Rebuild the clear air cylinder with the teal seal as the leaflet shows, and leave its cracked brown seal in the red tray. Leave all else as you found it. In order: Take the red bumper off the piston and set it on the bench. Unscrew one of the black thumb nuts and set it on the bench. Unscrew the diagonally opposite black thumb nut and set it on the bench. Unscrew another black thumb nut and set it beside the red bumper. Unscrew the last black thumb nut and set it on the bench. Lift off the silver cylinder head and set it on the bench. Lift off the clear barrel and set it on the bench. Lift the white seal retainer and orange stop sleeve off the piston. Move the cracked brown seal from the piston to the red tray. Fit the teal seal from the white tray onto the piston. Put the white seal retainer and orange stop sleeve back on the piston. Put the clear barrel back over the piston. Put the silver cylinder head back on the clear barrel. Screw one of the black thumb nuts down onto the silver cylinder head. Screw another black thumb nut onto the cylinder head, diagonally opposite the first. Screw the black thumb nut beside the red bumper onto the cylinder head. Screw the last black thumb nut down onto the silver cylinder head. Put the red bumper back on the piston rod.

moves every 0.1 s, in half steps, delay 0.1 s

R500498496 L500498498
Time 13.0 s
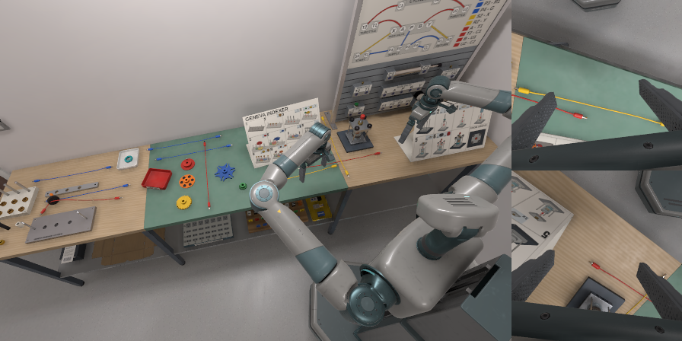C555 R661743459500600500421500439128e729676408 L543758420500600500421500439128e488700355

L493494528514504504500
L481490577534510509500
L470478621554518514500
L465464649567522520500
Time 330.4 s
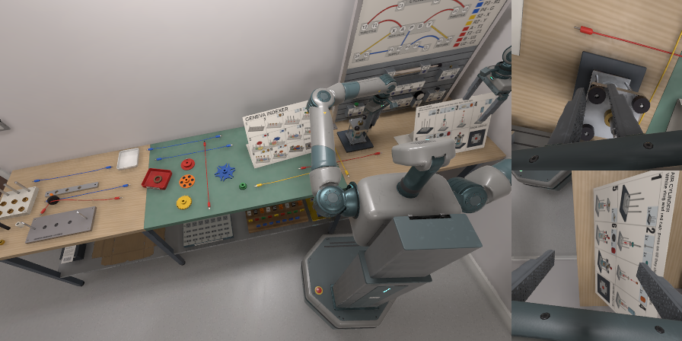C555 R722717469500600500497500600128e761682401 L629764496500600500423500437034e550691464

L498498498500358500500e510470490
L498498498500358498500
L498498498500358498500
L498496498502356500500
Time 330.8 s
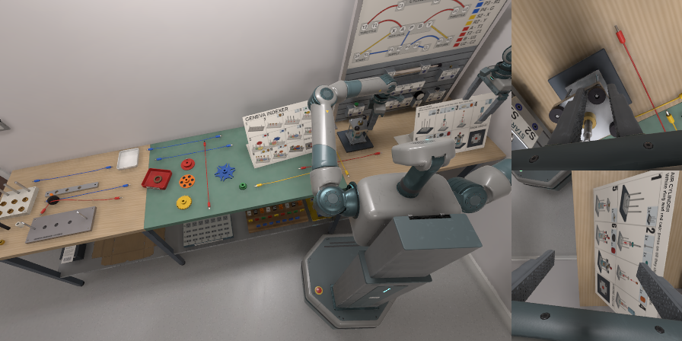C555 R722717469500600500497500600128e761682401 L629764496500600500503500400034e551685462

L496498497500356500500
L496496497500356500500
L498498498500358500500
L498498498502358500500e521466484
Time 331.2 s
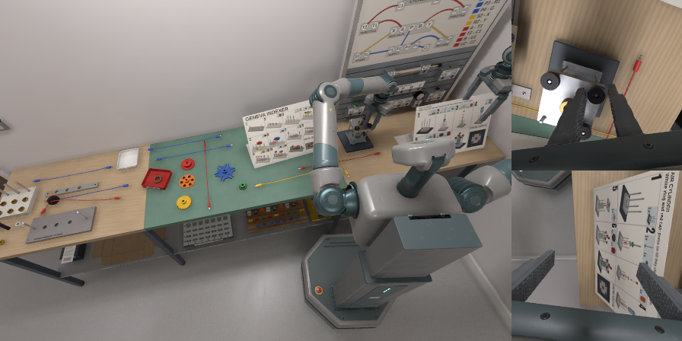C555 R722717469500600500497500600128e761682401 L629764496500600500568500427034e552681461

L498498498502358500500
L498498498500358500500
L496496497500356500500
L498496500500356500500e530464479
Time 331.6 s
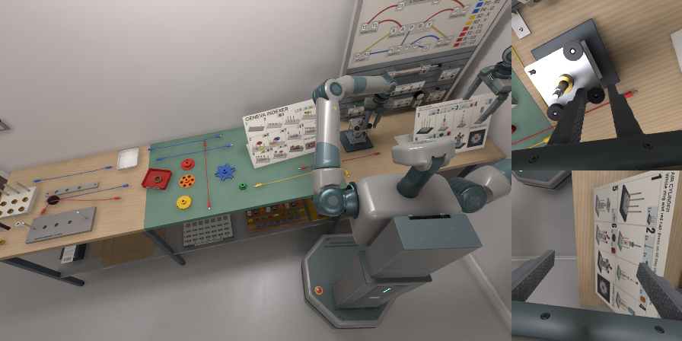C555 R722717469500600500497500600128e761682401 L629764496500600500600500498034e555675458

L498498498500356500500
L498498498502358500500
L498498498502366500500
L496498497500402500500
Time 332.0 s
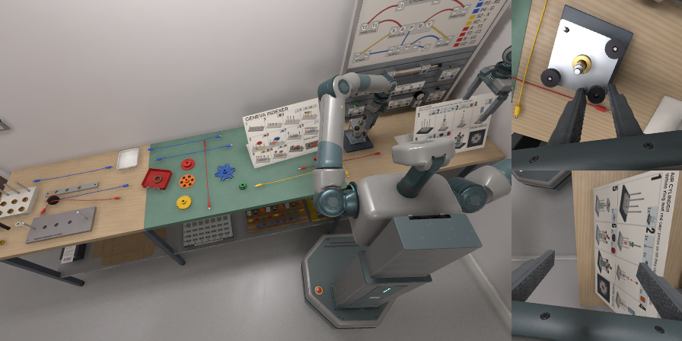C555 R722717469500600500497500600128e761682401 L629764496500600500570500572034e559669454

hold
L496498499
hold
hold
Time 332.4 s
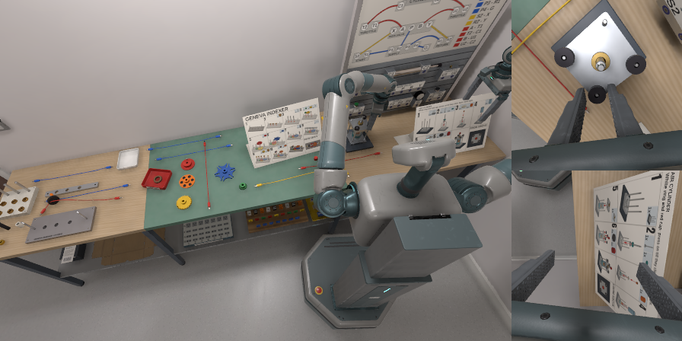C555 R722717469500600500497500600128e761682401 L629764497500600500534500594034e562665452

L498498498502500500466
hold
hold
L498498498500500500500
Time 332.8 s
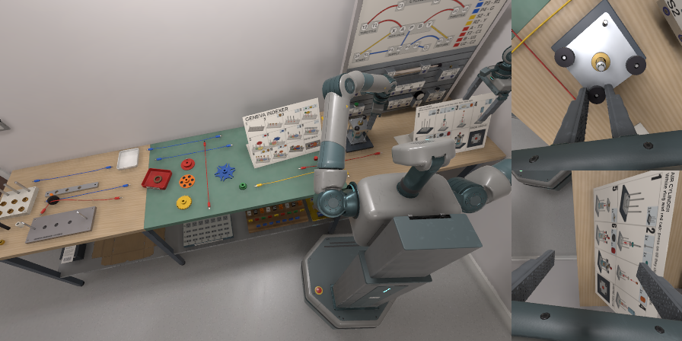C555 R722717469500600500497500600128e761682401 L629764497500600500533500594026e562665452

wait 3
L498498498500546500500
L498498498500590500500
L498498498500626500500
L498498498500638500500
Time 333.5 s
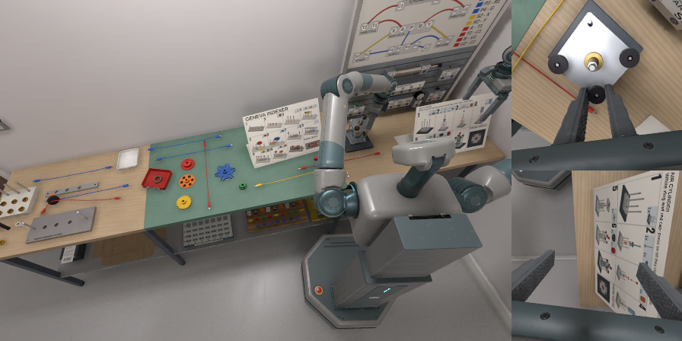C555 R722717469500600500497500600128e761682401 L629764497499600500566500575026e560668454

L498498498498642500500e477546526
L498498498498642500500
L498498498498642500500
L498498498498642500500
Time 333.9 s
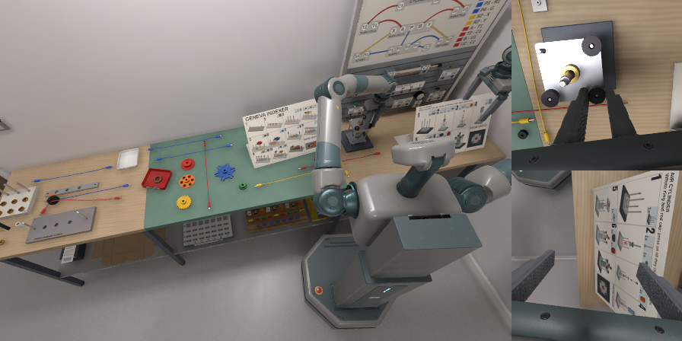C555 R722717469500600500497500600128e761682401 L629764497500600500599500514026e556673457

L498498498498642500500
L498498498498642500500e488542518
L498498498500642498500
L498498498500644498500
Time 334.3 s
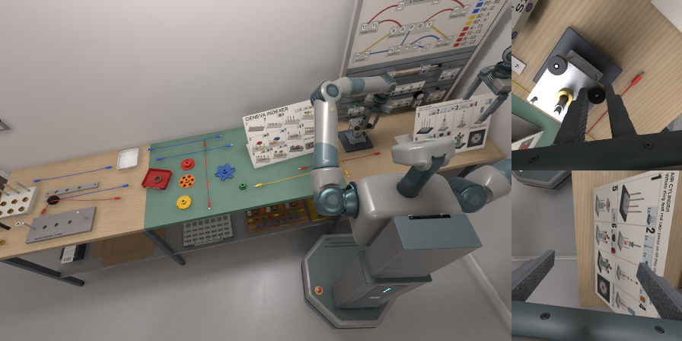C555 R722717469500600500497500600128e761682401 L629764497499600500578501438026e553680460

L498498498500644498500
L498498498498644500500e495538513
L498498498498642500500
L498498498498642500500
